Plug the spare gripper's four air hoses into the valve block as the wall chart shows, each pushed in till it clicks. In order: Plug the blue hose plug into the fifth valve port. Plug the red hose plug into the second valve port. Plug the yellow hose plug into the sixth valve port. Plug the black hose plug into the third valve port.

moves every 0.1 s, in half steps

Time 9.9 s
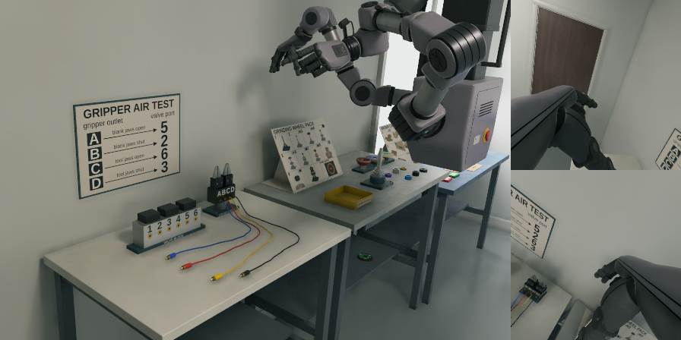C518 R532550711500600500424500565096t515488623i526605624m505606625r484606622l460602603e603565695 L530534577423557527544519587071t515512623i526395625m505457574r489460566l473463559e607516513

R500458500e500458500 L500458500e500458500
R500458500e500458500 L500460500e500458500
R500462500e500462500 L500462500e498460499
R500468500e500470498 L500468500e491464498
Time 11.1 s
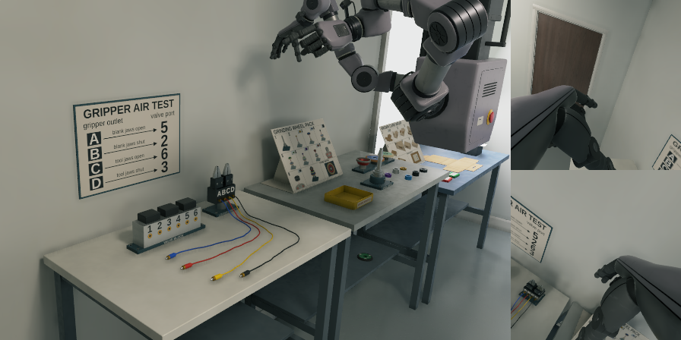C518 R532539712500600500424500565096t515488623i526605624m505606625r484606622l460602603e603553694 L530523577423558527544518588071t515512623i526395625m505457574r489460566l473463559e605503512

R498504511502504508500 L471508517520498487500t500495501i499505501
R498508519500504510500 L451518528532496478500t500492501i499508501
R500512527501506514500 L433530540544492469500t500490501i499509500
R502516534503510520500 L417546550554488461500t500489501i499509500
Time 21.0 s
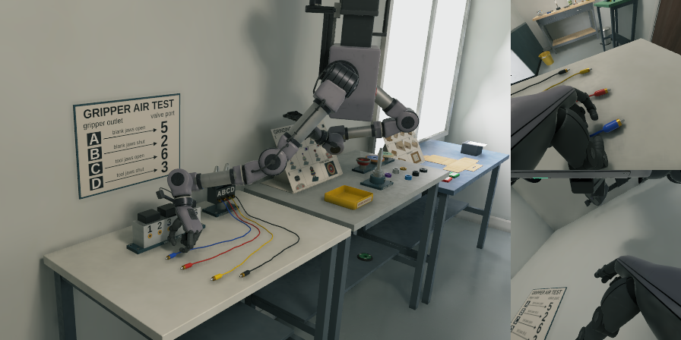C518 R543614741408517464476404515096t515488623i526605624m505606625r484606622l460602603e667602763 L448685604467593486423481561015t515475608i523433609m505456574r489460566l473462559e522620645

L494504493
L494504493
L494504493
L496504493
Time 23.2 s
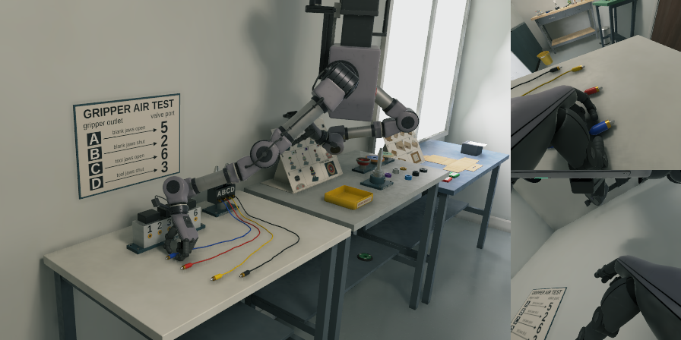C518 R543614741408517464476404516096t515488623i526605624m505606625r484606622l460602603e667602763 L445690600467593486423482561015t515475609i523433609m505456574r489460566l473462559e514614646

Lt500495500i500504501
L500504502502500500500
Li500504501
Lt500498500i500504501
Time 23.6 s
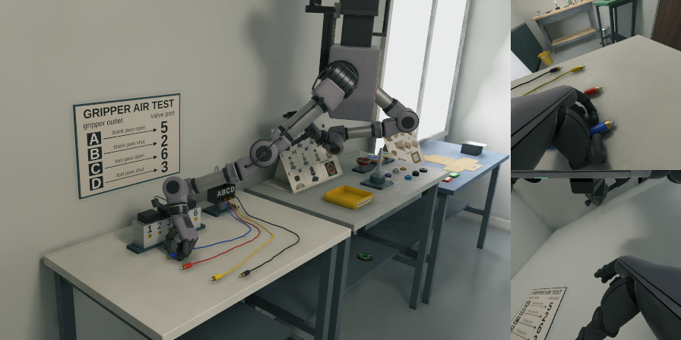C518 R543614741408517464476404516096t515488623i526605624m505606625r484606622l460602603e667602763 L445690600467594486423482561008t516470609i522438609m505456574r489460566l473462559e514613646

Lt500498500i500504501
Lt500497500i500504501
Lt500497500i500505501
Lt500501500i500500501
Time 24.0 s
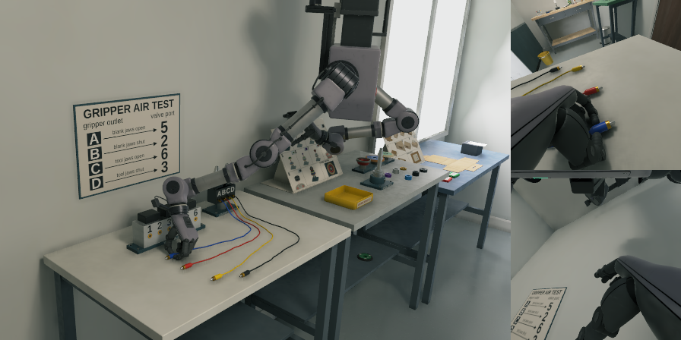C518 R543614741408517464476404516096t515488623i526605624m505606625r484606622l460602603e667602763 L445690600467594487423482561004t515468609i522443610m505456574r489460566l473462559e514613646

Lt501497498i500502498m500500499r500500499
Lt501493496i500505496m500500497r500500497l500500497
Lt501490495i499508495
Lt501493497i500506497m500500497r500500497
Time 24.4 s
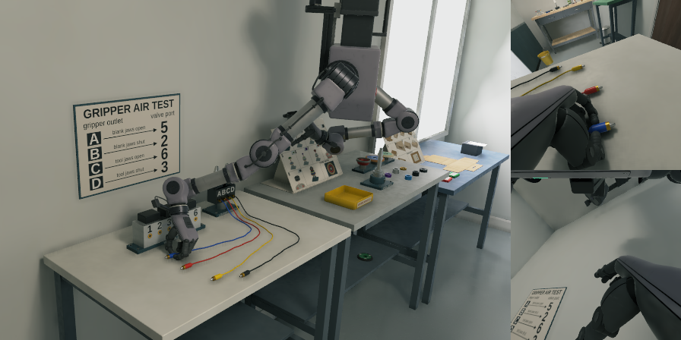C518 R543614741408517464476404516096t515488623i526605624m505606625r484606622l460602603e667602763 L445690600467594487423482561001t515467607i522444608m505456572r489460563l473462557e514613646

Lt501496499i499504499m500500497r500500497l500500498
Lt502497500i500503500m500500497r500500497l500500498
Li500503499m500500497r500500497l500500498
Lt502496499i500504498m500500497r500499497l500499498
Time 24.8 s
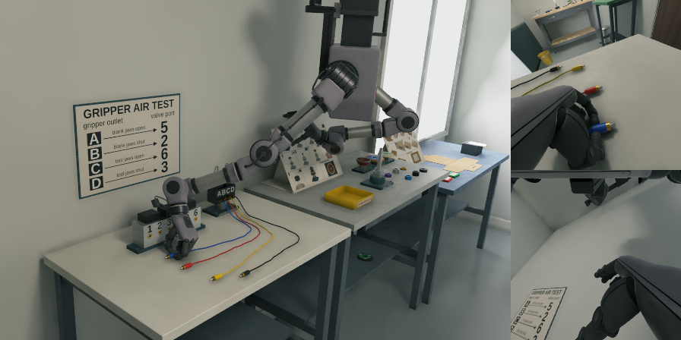C518 R543614741408517464476404516096t515488623i526605624m505606625r484606622l460602603e667602763 L445690600467594487423482561002t515467608i522444609m505456568r489460559l473462554e514613646

L500500500t501494497i499506497m500500497r500499497l500499498
L498490499500502500500t501492497i499507497m500500497l500499498
L495478497500506500500t502494498i500506498m500500497r500499498l500499498
L495466497499516502500t502497499i500503498m500499498
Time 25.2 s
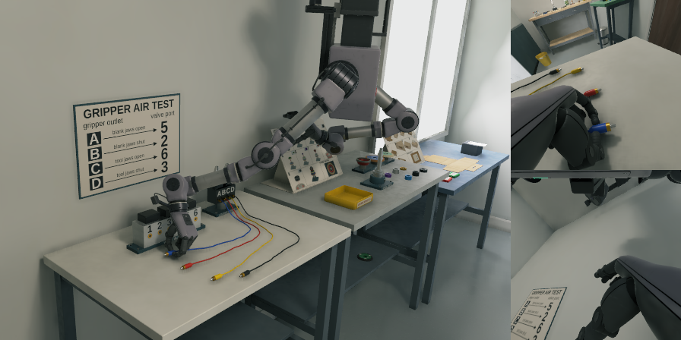C518 R543614741408517464476404515096t515488623i526605624m505606625r484606622l460602603e667602763 L444687600466593488425481564002t515467608i522444609m505456564r488458556l472461552e515615645

L499462502499528502500r500499499l500499499
L509464514500542500500t502496499i500504498
L518468525500556500500t501495498i499505497
L529474534499564502500t501493498i499506497
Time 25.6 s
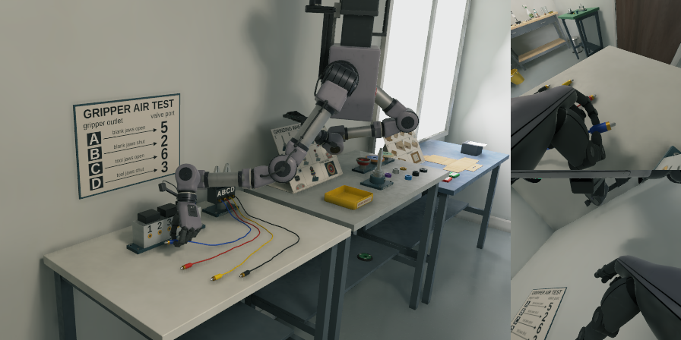C518 R543614741408517464476404515096t515488623i526605624m505606625r484606622l460602603e667602763 L447679604463593500452481586002t515467608i522444609m505455563r488458556l472460551e530625640

L536480541498566500500t501492497i499507496
L540484548496566501500i499508496
L543486554494568501500t502491496i499509495
L550492554494566501500t503491496
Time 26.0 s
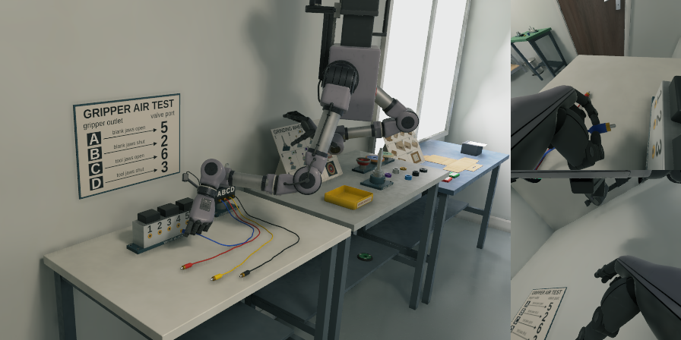C518 R543614741408517464476404515096t515488623i526605624m505606625r484606622l460602603e667602763 L456676615467593514499485599001t514466608i522444609m505455563r488458556l472460551e551633636

L550494556492566502500t503490496i499510495m500500499
L543502554492560502500
L534510548494552501500
L521520536497538503500
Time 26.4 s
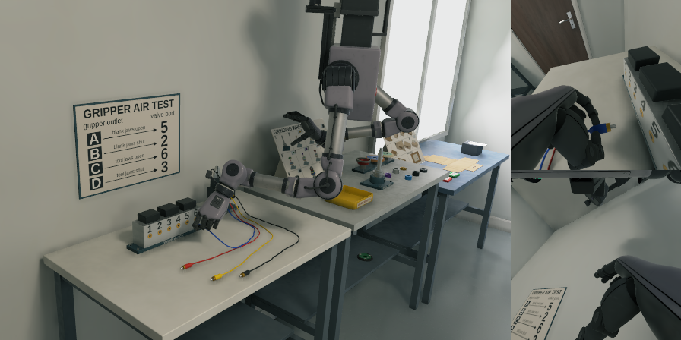C518 R543614741408517464476404515096t515488623i526605624m505606625r484606622l460602603e667602763 L465677626473594521539491591001t514466608i522445610m505455562r488458556l472460551e569635635

L507524523499522502500
L500518510498510500500t503491497i499508495r500499500
Lt503495498i500505497
hold
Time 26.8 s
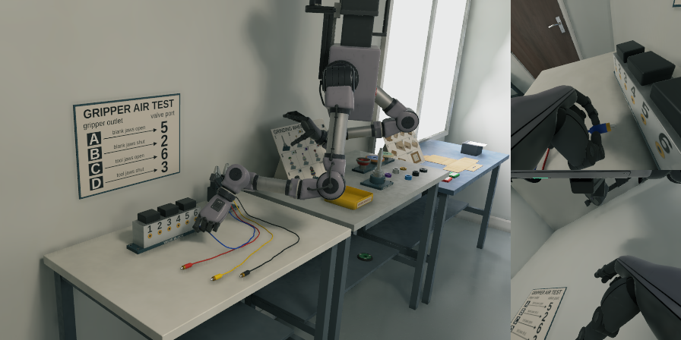C518 R543614741408517464476404515096t515488623i526605624m505606625r484606622l460602603e667602763 L465680629474594521546492589002t515467608i522444610m505455562r488457556l472460551e572636636

Lt502495498m500500501
L497500503502500501500r500501500
L484498512502502501500
L470498521502506500500
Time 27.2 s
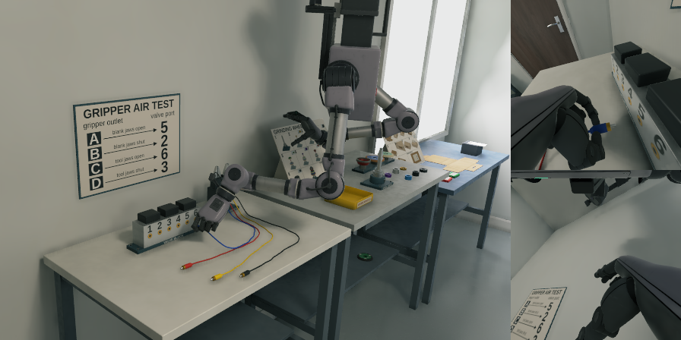C518 R543614741408517464476404516096t515488623i526605624m505606625r484606622l460602603e667602763 L463679630474594523547492588002t515467608i522444610m505455563r488457556l472460551e571636637

L464498529500506500500
L466498529500504500500
L474500522
L483498514
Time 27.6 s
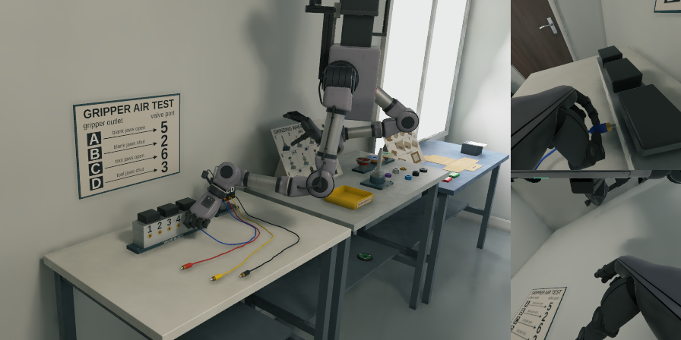C518 R543614741408517464476404516096t515488623i526605624m505606625r484606622l460602603e667602763 L457679635475594524549491587002t515467608i522444610m505455563r488458556l472460551e564637643

hold
L497498503500500502500
Lt503494498i500507496
L499500502t503493497
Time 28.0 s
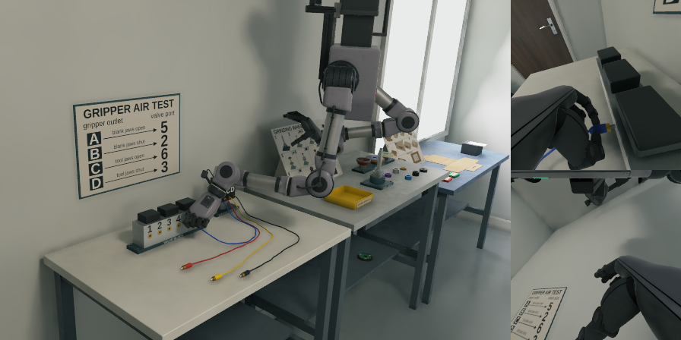C518 R543614741408517464476404516096t515488623i526605624m505606625r484606622l460602603e667602763 L456679636475594524549492587002t515467608i522444610m505455563r488458556l472460551e563637644

Lt503490496i499510494
L496500507t504484492i499515489m500500501r500500501l500500501
L492498510t505479489i499519486
L489498513i499520485m500500499l500500499
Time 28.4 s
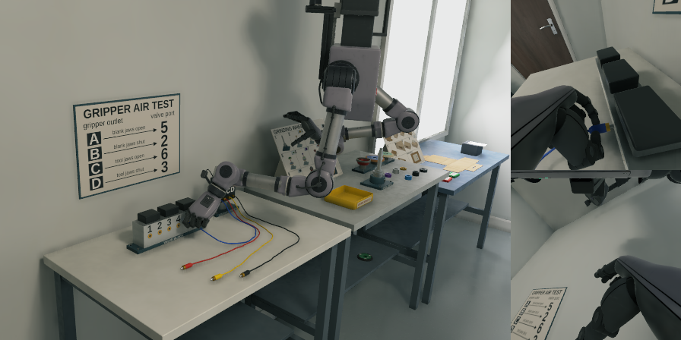C518 R543614741408517464476404516096t515488623i526605624m505606625r484606622l460602603e667602763 L456679636475594523549492587001t514465608i522444610m505455564r488458557l472460552e563637644

L490498517t505479489m500500499r500500499l500500499
L488498519
L487498522
L485496524
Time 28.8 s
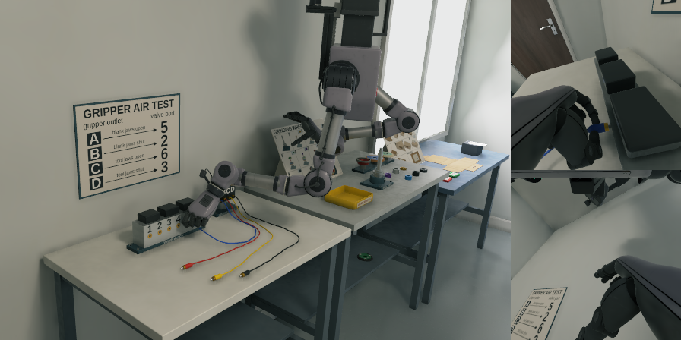C518 R544614741408517464476404516096t515488623i526605624m505606625r484606622l460602603e667602763 L455679637475594523549492587000t512464607i522443610m505455563r488458556l472460551e561637646

L484496526
L482496527
L482496527
L485496524
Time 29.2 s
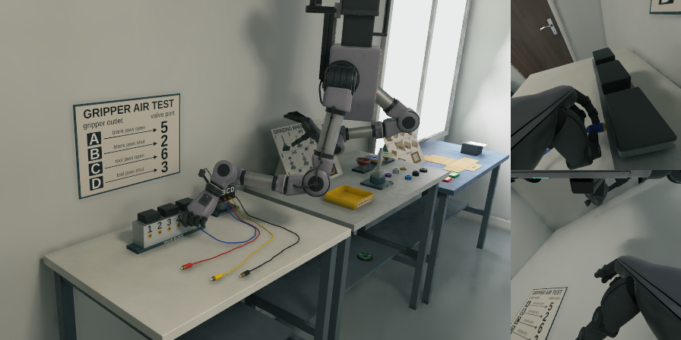C518 R544614740408517464476404516096t515488623i526605624m505606625r484606622l460602603e667602763 L454679638475594523548492587000t511463607i522443610m505455563r488458556l472460551e560637648

L485496524
hold
hold
L490496517
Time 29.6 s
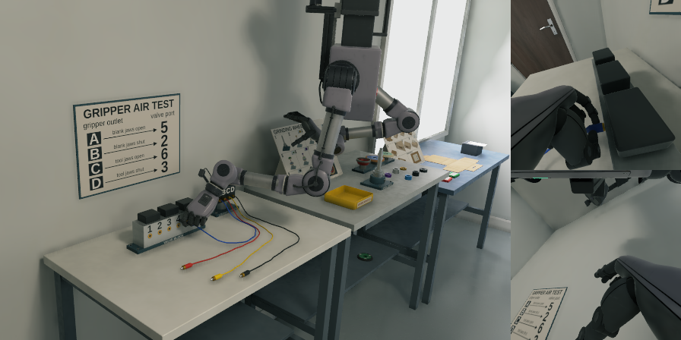C518 R544614741408517464476404516096t515488623i526605624m505606625r484606622l460602603e667602763 L454679638475594523548492587000t511463607i522443610m505455563r488458556l472460551e560637648

L494496510
L499498502
L501498498
L503498497
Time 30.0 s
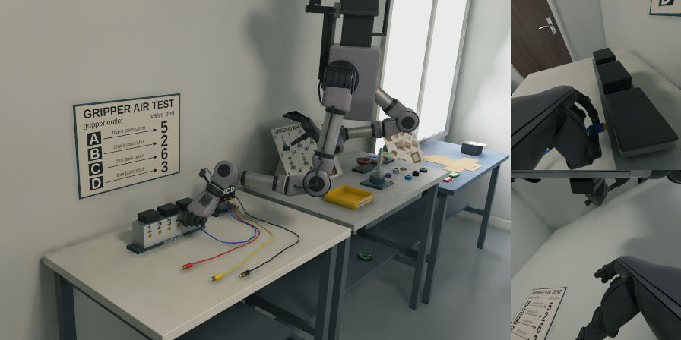C518 R543614742408517464476404516096t515488623i526605624m505606625r484606622l460602603e667602763 L454679638474594524549491587000t512463608i522443610m505455563r488458556l472460551e561637646

L503498495
hold
L503498497
Lt506481488r500499500
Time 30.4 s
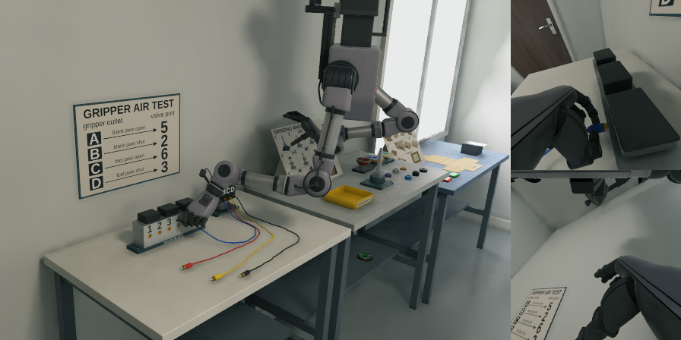C518 R543614742408517464476404515096t515488623i526605624m505606625r484606622l460602603e667602763 L454679638474594524549491587000t512463608i522443610m505455563r488458556l472460551e562637646

hold
Lt504485492i499517489
L503500497t502495498i500506497r500501500
L501500498t500501500i500499500
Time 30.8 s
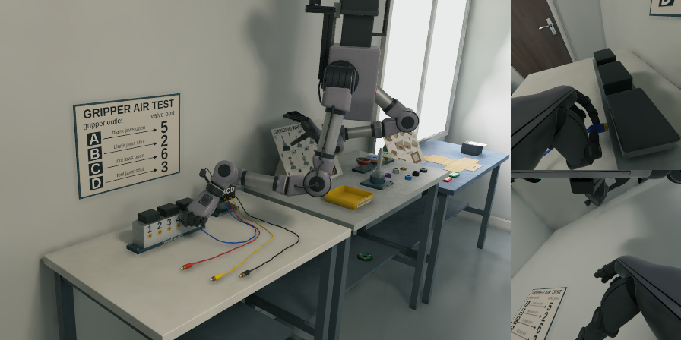C518 R543614741408517464476404515096t515488623i526605624m505606625r484606622l460602603e667602763 L454679638474594524549492587000t512464608i522443611m505455563r488457556l472460551e562637646

L501498498
L503496497t501501500
L504484493500496500500i500499500
L506472482501488498500t500503500i500497500
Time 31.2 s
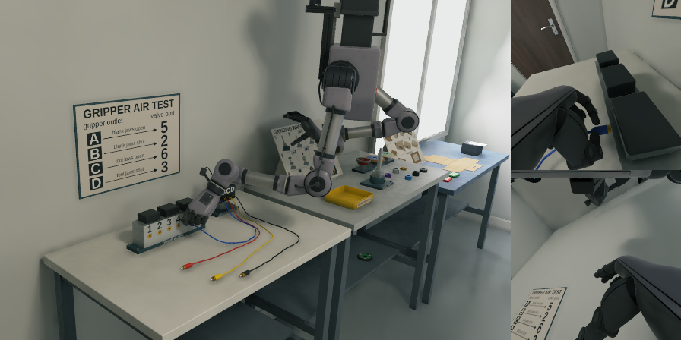C518 R543614741408517464476404515096t515488623i526605624m505606625r484606622l460602603e667602763 L455676636474594523547491588002t513466608i522441611m505455563r488458556l472460551e562637645

L507464461503472495500t501506500i501493499m500501503r500501503l500501502
L507466441504456493500t502510501i501492499m500501507r500501505l500501504
L507480424504442493500t502506500m500502507r500501505l500501504
L511494413504434493500m500500506r500501506l500501505
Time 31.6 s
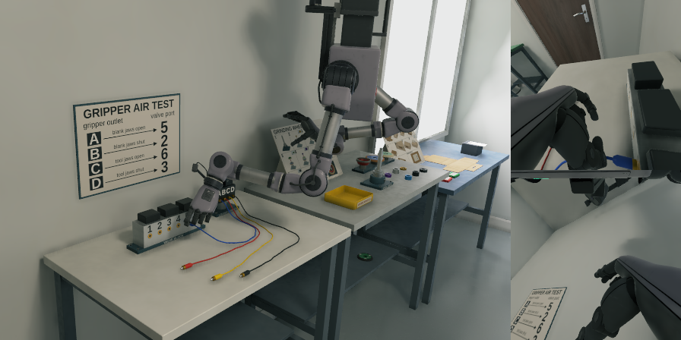C518 R543614741408517464476404515096t515488623i526605624m505606625r484606622l460602603e667602763 L457671623471594517513487598014t514474609i523433610m505457570r489459561l473461555e557635639

L514504409501432496500t501501500m500500504r500501505l500501504
L514510409497432497500m500499503l500501503
L516512410495432497500m500500502r500500502l500501502
L520514411493432497500
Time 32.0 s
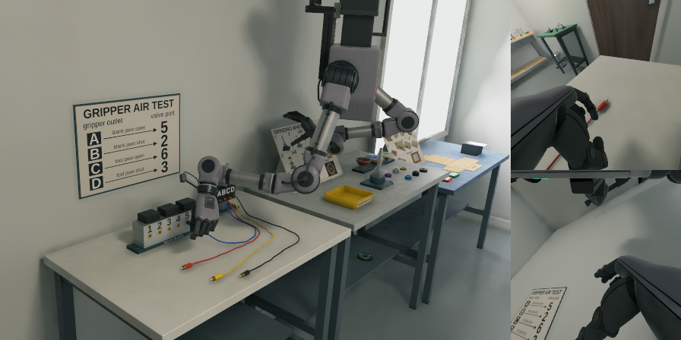C518 R543614741408517464476404515096t515488623i526605624m505606625r484606622l460602603e667602763 L460673602468595500463488592016t515475609i523432610m505457574r489460566l473463559e549631632

L522516419490438500500
L521516433490448500500
L517520457492460500500
L511518475494472499500
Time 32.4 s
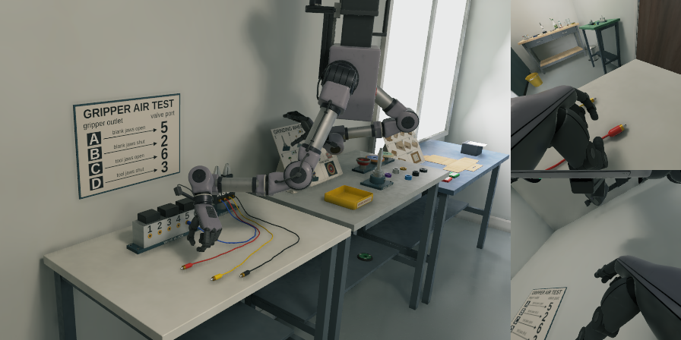C518 R543614741408517464476404516096t515488623i526605624m505606625r484606622l460602603e667602763 L464677589471594483433493574015t515475609i523432610m505457574r489460566l473463559e543627629

L504512491
hold
L500500500500500500500
hold
L500500500
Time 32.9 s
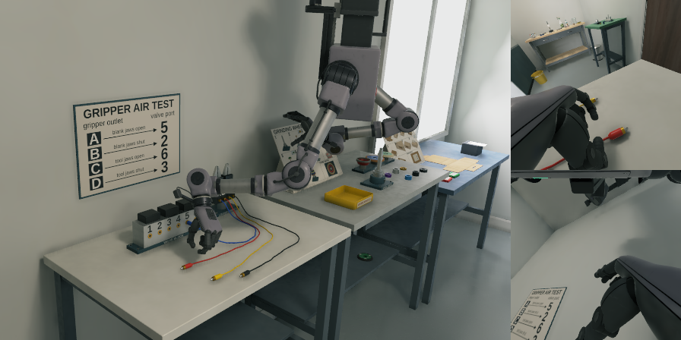C518 R543614741408517464476404516096t515488623i526605624m505606625r484606622l460602603e667602763 L465678588471594482431493572015t515475609i523432610m505457574r489460566l473463559e541627630

L495508495498498499500
L489518490498496499500
L481532488496494499500
L480542486496494499500
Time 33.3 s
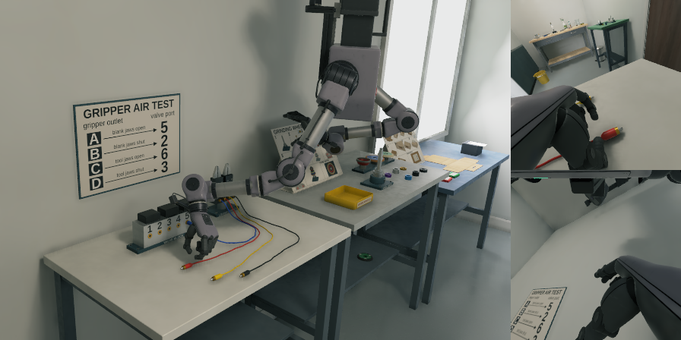C518 R543614741408517464476404516096t515488623i526605624m505606625r484606622l460602603e667602763 L462683586473594478428496570015t515475609i523432610m505457574r489460566l473463559e536626632

L485542489498496499500
L490536494
L495528497
L500518500
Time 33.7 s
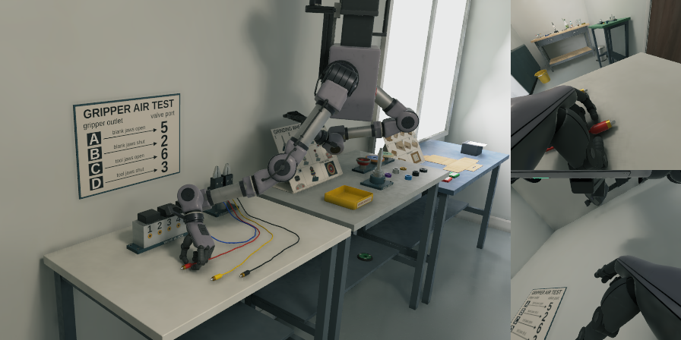C518 R543614741408517464476404515096t515488623i526605624m505606625r484606622l460602603e667602763 L460690585474594478428497569015t515475609i523432610m505457574r489460566l473463559e529623636

L500508500
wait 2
Lt500499501i500502500
Lt500496501i499505500
Lt500496500
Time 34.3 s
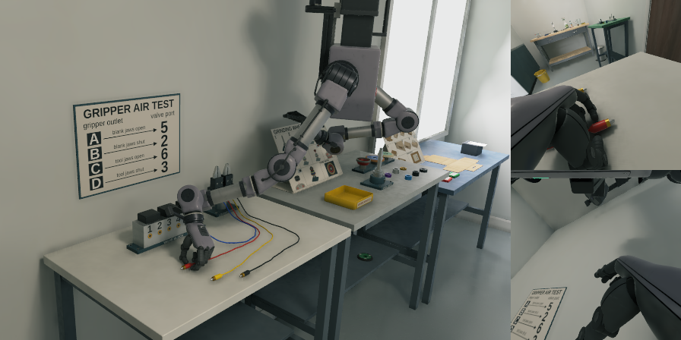C518 R543614741408517464476404516096t515488623i526605624m505606625r484606622l460602603e667602763 L460690585474594478428496569012t515473608i523435610m505457574r489460566l473463559e529623637

Li500505500
Lt500498500i500505500
Li500505500
Lt500498501i500505500
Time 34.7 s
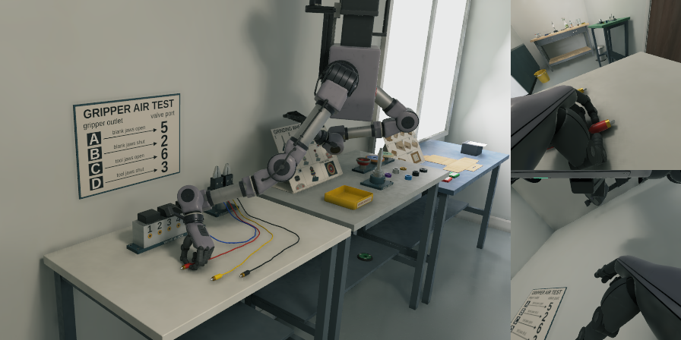C518 R543614741408517464476404515096t515488623i526605624m505606625r484606622l460602603e667602763 L460691585474594478428496569006t516470608i522441610m505457574r489460566l473463559e529623637

Lt500497501i500505500
Lt500501501i500501500
Lt500497499i500503498m500500499r500500499
Lt501493497i500506495m500500497r500500497l500500498
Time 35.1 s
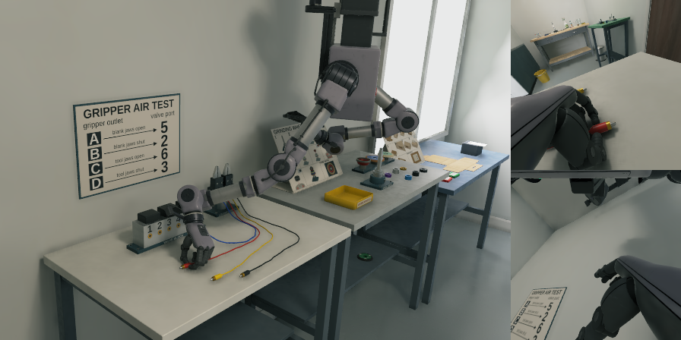C518 R543614741408517464476404516096t515488623i526605624m505606625r484606622l460602603e667602763 L460690585474594478428496569004t516469608i522444610m505457574r489460566l473463559e529623637

Lt501490496i500509494
Lt501493497i500507496m500500497r500500497l500500497
Lt500496499i499505498m500500497r500500497
Li500504499m500500497l500500498
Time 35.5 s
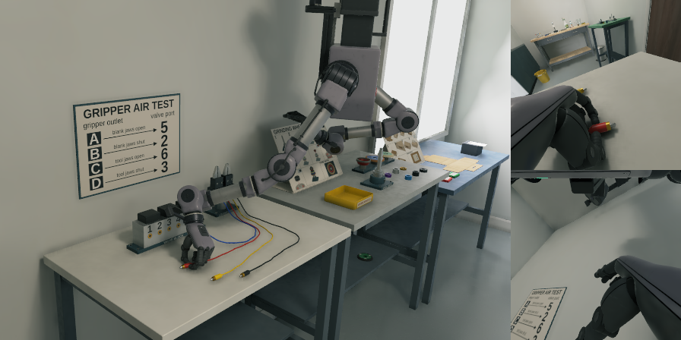C518 R543614741408517464476404516096t515488623i526605624m505606625r484606622l460602603e667602763 L460691585474594477428496569002t515468607i522444609m505457570r489460562l473463556e529623637

Lt501497500m500500497r500500497l500500498
Lt501496499i500505498m500500497l500500498
L500500500t501494498i499507496m500500497r500499497l500499498
L498488499500504500500t501493498i499508496m500500497l500499498
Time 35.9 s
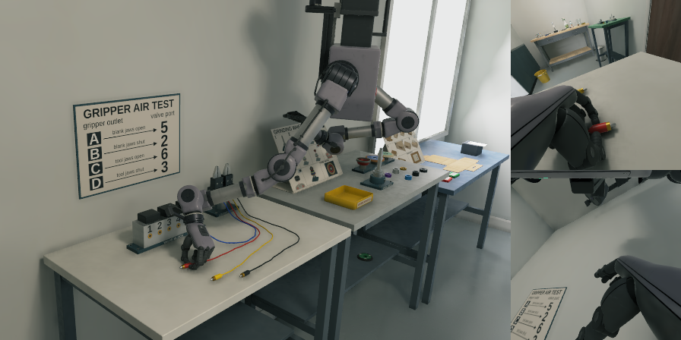C518 R543614741408517464476404516096t515488623i526605624m505606625r484606622l460602603e667602763 L460691585474594478428496569002t515468607i522444609m505457566r488459558l473462554e529623637

L495470497500510500500t501494498i499507496r500499498l500499498
L487454497504526501500t502496499i500504498m500499498r500499499
L478448503508542500500r500498499l500499499
L475452514510556500500
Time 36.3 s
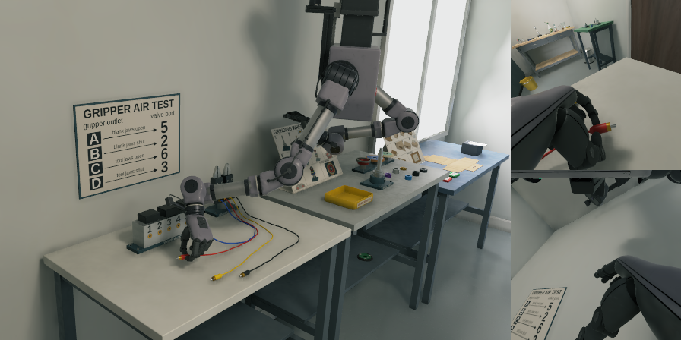C518 R543614741408517464476404515096t515488623i526605624m505606625r484606622l460602603e667602763 L457682585470594486442494581003t515468608i522445609m505456563r488458556l473461552e536625631

L473464527510564500500l500499499
L475474535508570500500t501495498i500505497
L478482538506568501500t501494498i499506497
L479488542502568501500t501492497i499507496l500499500
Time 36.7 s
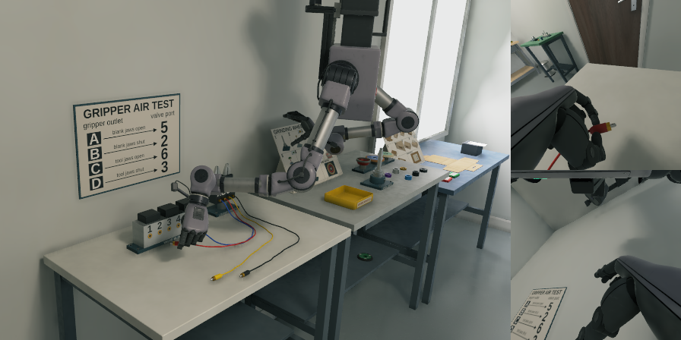C518 R543614741408517464476404515096t515488623i526605624m505606625r484606622l460602603e667602763 L452676593469595507488489599003t515468608i522445609m505456563r488457556l472460551e546627625

L478494546499570504500
L480504546499564504500t502491496i499508495
L481514541497556505500t502490496i499509495m500499500
L485522532499540504500t503489496i499510495
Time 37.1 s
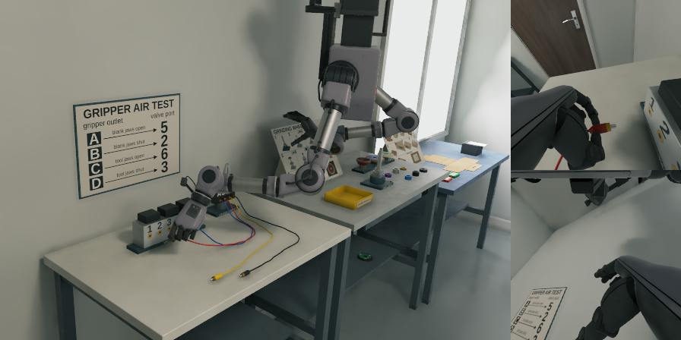C518 R543614741408517464476404515096t515488623i526605624m505606625r484606622l460602603e667602763 L448676603473595519535491593002t515467608i522445609m505455563r488457556l472460551e552628623

L489526521499524504500
L494518510500512502500
Lt502493497i499507496
Lt502495498i499505497
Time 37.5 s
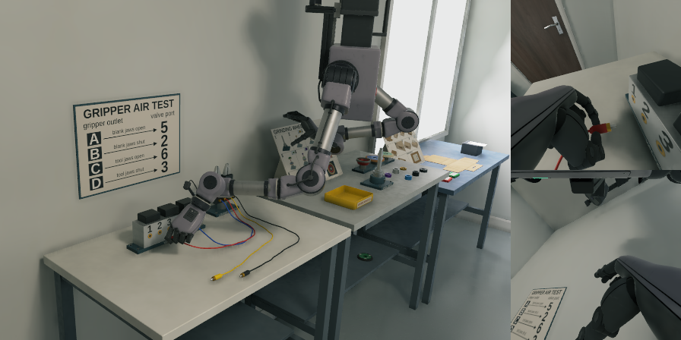C518 R543614741408517464476404515096t515488623i526605624m505606625r484606622l460602603e667602763 L446680606475594522546492588002t515467608i522445610m505455563r488457556l472460551e552628624

L500500500
L497500503
L482500512
L468500522500502502500
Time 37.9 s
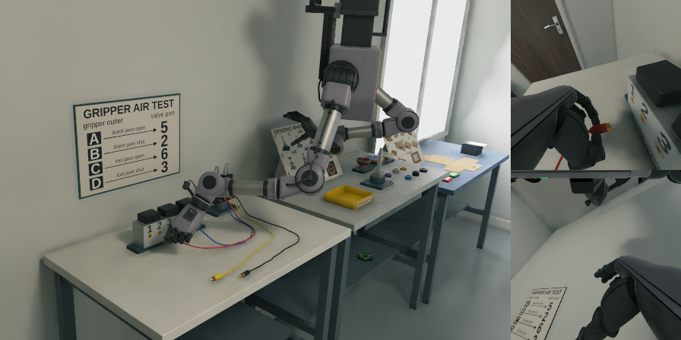C518 R543614741408517464476404516096t515488623i526605624m505606625r484606622l460602603e667602763 L445680607475594522546492589003t515468608i522445610m505455563r488457556l472460551e551629625

L462500529
L466500529
L474500522
L485498514
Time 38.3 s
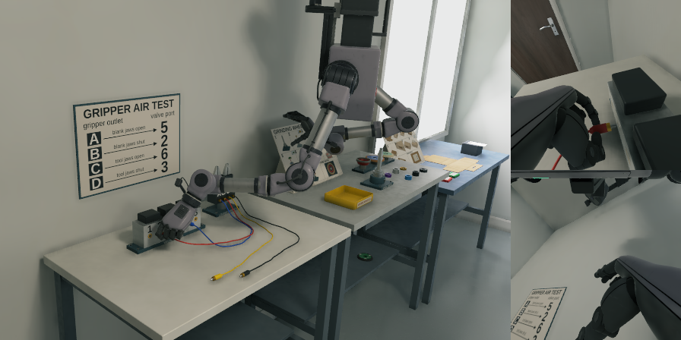C518 R543614741408517464476404515096t515488623i526605624m505606625r484606622l460602603e667602763 L437680613474594522547492588003t515468608i522445610m505455563r488457556l472460551e544629632

L493500506
hold
Lt503493497i500507497
L497498503t503492496i499508496
